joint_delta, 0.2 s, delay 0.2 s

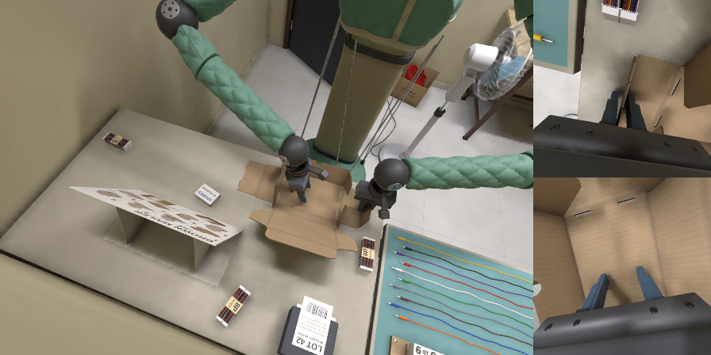R joints 63 35 -102 105 68 -53 -26, 605 -7 817, -5 33 -94, 99 16 0, 50. L joints 36 48 -71 115 49 -83 72, 566 190 816, 0 0 -100, 16 -99 0, 14. Torso joints 865. Base. Camera 1101 50 1641, -50 -20 -84, -45 89 5

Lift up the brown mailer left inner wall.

R497498497494498501497501 L501498499500499495502486 T499 B500500500
